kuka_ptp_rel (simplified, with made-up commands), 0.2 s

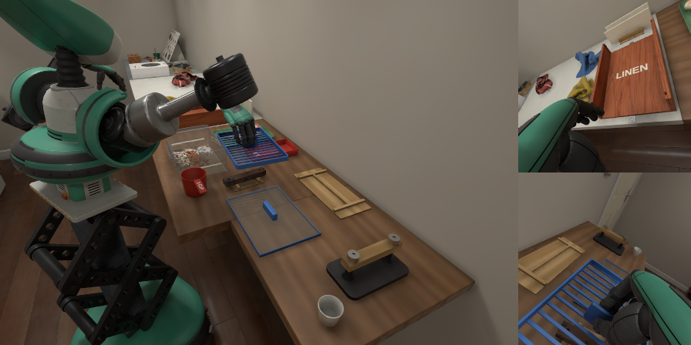R joints 149 56 -137 125 -89 115 -10, 385 -344 156, 16 -18 -97, -39 -91 11, 1, tips 16 37 124, 20 53 126, 5 51 125, -12 48 121, -27 49 110. L joints -13 62 60 135 79 -100 20, 345 392 203, 0 0 -100, -100 0 0, 96, tips 15 12 123, 21 -106 124, 4 -106 125, -13 -107 122, -28 -104 102. Torso joints 242. Base. Camera -291 -859 560, 69 49 -53, 58 -81 0

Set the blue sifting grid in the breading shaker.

R: PTP_REL {A1 -2.53, A2 -7.60, A3 4.86, A4 1.19, A5 8.45, A6 -1.09, A7 8.53}
R: GRIP(0.0)
L: PTP_REL {A1 0.06, A2 0.08, A3 0.05, A4 -0.07, A5 0.08, A6 -0.03, A7 0.01}
